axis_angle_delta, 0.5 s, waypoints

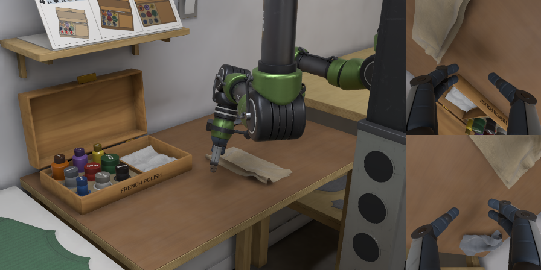R 447 -237 912, 26 8 -96, 63 75 23, 53, tips 0 -35 146, 12 34 147, -12 34 147. L 388 86 906, 36 -15 -92, -57 75 -35, 54, tips 0 36 145, 12 -34 147, -12 -35 147. Base. Camera -586 964 1527, 70 -60 -39, -64 -76 1

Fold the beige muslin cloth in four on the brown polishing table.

right position: -0.7 -0.3 0.0; rotation: -0.25 0.02 0.97 16.0; gripper: 5.4; thumb: 0.0 -0.1 0.0; index: 0.0 0.1 0.0; middle: 0.0 0.0 0.0
left position: 0.3 0.1 0.0; rotation: 0.36 -0.07 -0.93 15.6; gripper: 5.5; thumb: 0.0 0.1 0.0; index: 0.0 0.0 0.0; middle: 0.0 0.0 0.0
base: 0.0 0.0 0.0
